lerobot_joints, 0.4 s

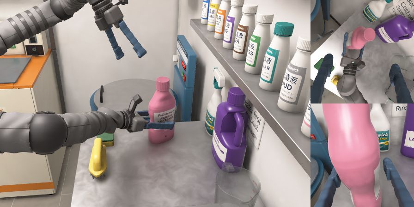R joints 87 1 -118 76 14 -49 -56, 717 179 953, 82 48 -31, 50 -86 0, 92. L joints 109 39 -78 99 -133 116 -119, 599 164 1229, 47 -6 -88, 55 -76 34, 124. Camera 621 -795 1593, 6 86 -50, 100 -6 1
{"right_j1.pos": 87.1, "right_j2.pos": 0.6, "right_j3.pos": -117.9, "right_j4.pos": 75.7, "right_j5.pos": 13.6, "right_j6.pos": -48.7, "right_j7.pos": -55.6, "right_grip.pos": 74, "left_j1.pos": 109.0, "left_j2.pos": 38.7, "left_j3.pos": -77.8, "left_j4.pos": 98.6, "left_j5.pos": -132.8, "left_j6.pos": 116.0, "left_j7.pos": -119.2, "left_grip.pos": 100}

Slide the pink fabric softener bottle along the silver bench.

{"right_j1.pos": 87.1, "right_j2.pos": 0.2, "right_j3.pos": -118.1, "right_j4.pos": 74.9, "right_j5.pos": 13.5, "right_j6.pos": -48.1, "right_j7.pos": -55.6, "right_grip.pos": 42, "left_j1.pos": 108.9, "left_j2.pos": 38.7, "left_j3.pos": -77.8, "left_j4.pos": 98.7, "left_j5.pos": -132.8, "left_j6.pos": 115.9, "left_j7.pos": -119.1, "left_grip.pos": 100}
